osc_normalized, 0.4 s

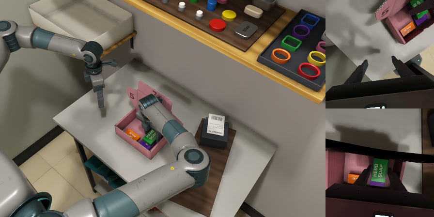R 651 -98 34, 12 0 -99, 0 -100 1, 61. L 590 181 147, -5 -1 -100, -49 -87 3, 90. Base. Camera 88 -530 1142, 51 35 -78, 62 -78 6

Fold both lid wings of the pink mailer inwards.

[-0.038, 0.002, 0.160, 0.000, 0.000, 0.000, 0.05, 0.104, -0.116, 0.056, 0.007, -0.008, -0.042, -0.41, 0.000, 0.000, 0.000]
